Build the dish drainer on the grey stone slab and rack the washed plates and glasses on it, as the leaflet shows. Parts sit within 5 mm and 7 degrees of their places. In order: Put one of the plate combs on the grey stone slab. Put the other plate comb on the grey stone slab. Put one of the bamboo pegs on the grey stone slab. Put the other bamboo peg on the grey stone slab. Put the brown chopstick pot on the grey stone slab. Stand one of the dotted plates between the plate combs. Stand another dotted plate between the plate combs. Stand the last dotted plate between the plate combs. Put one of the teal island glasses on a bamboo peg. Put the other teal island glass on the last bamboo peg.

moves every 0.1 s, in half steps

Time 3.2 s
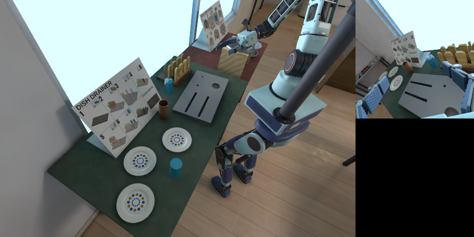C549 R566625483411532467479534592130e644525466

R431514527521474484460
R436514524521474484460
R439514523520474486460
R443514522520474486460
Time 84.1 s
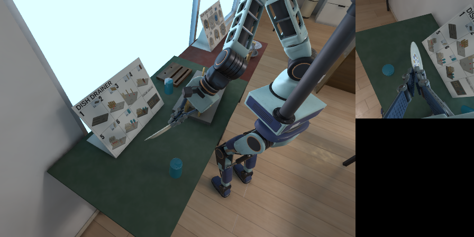C549 R504625358449586495436466568004e576532433

R537470577482532491500
R537470577482532491500
R537470577484532492500
R537470575484532490500e564480546
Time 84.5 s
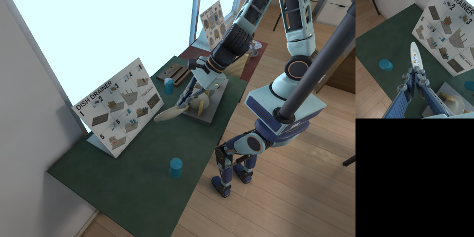C549 R512617375453588495452480586004e592524443

R535470574484534490500e562488547
R535470576484534492500
R537470577484534492500
R538468579486534491500
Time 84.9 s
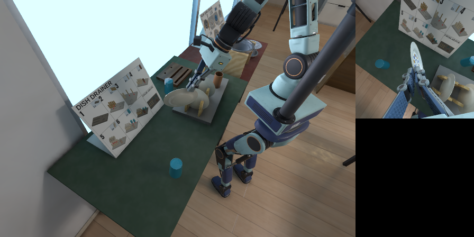C549 R520610392458591495475494597004e607522454

R538468579486532491500
R537468581486534491500
R540470586486534491500
R541472587488534492500
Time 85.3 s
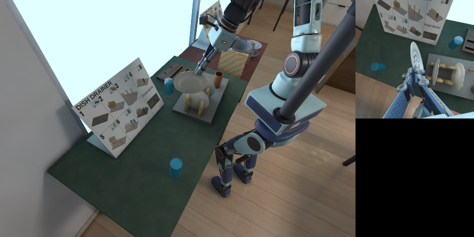C549 R528604410463593495499505600004e621525465

R543478594488534492500
R545486594488532492500
R543504594489530494500
R541522589491528495500
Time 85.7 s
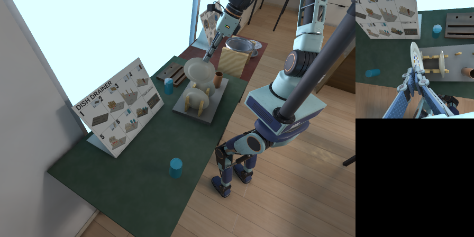C549 R538603431467594495523513596004e637531475

R534546571494524494500
R523564550496520494500
R513564528497514497500
R507548511497510497500
